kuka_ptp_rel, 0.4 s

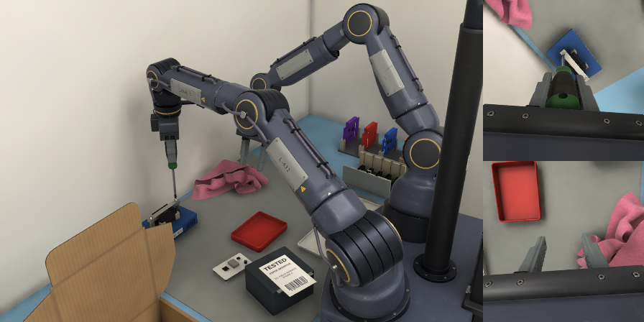R joints -1 39 0 89 0 50 95, 530 -145 134, 3 34 -94, 100 -8 0, 50. L joints -29 69 -40 30 17 88 50, 657 37 225, 5 0 -100, -63 77 -3, 32. Torso joints 579. Base. Camera -202 952 939, 49 -70 -52, -83 -55 -5

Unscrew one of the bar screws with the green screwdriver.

L: PTP_REL {A1 0.95, A2 -0.70, A3 4.19, A4 0.07, A5 -3.80, A6 -0.16, A7 -46.84}
L: GRIP(0.1)
